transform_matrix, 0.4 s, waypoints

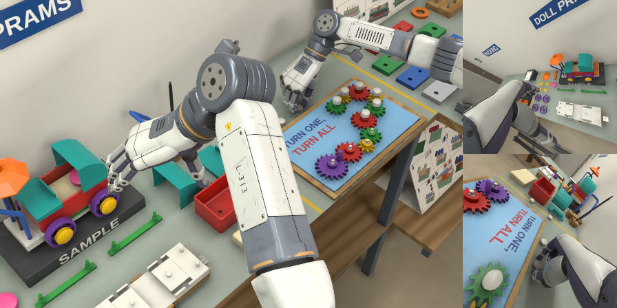R 398 -617 15, 0 0 -100, 66 75 1, 10, tips 15 29 124, 15 64 125, 7 44 74, -10 40 66, -21 39 60. L 625 -2 420, 0 0 -100, -100 0 0, 96, tips 15 12 123, 21 -106 124, 4 -106 125, -13 -107 122, -28 -104 102. Base. Camera 484 548 1074, 5 -68 -73, -100 -9 1
right matrix: -0.749 0.662 0.004 0.398 0.662 0.749 0.005 -0.617 0.000 0.006 -1.000 0.015; gripper: 0.010; thumb: 0.015 0.029 0.124; index: 0.015 0.064 0.125; middle: 0.007 0.044 0.074; ring: -0.010 0.040 0.066; little: -0.021 0.039 0.060
left matrix: 0.001 -1.000 0.000 0.625 -1.000 -0.001 0.000 -0.002 0.000 0.000 -1.000 0.420; gripper: 0.096; thumb: 0.015 0.012 0.123; index: 0.021 -0.106 0.124; middle: 0.004 -0.106 0.125; ring: -0.013 -0.107 0.122; little: -0.028 -0.104 0.102
base: 0.000 0.000 0.000

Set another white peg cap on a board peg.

right matrix: -0.749 0.663 -0.003 0.398 0.663 0.749 -0.001 -0.617 0.001 -0.003 -1.000 0.031; gripper: 0.000; thumb: 0.016 0.039 0.122; index: 0.017 0.054 0.122; middle: 0.007 0.044 0.069; ring: -0.010 0.040 0.061; little: -0.020 0.039 0.056
left matrix: 0.001 -1.000 -0.001 0.625 -1.000 -0.001 0.000 -0.002 0.000 0.001 -1.000 0.420
